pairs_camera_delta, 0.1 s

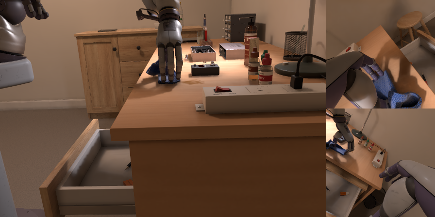R -298 -178 556, 19 93 31, 97 -14 -18, 106, tips 16 -12 136, 28 115 137, 5 116 138, -18 116 134. L 9 -102 825, 4 93 36, -3 -36 93, 58, tips 16 -15 137, 26 -90 138, 6 -89 137, -15 -85 134. Camera 942, -5 -95 -32

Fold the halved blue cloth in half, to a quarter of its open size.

R: position x=+0 y=+0 z=+0 | L: position x=+1 y=-1 z=+3 rotation rx=-0.3 ry=+0.2 rz=-0.4 grip=+16 thumb thumb_x=+1 thumb_y=+11 thumb_z=-1 index index_x=+1 index_y=-8 index_z=+0 middle middle_x=+0 middle_y=-10 middle_z=+0 ring ring_x=-1 ring_y=-7 ring_z=+0
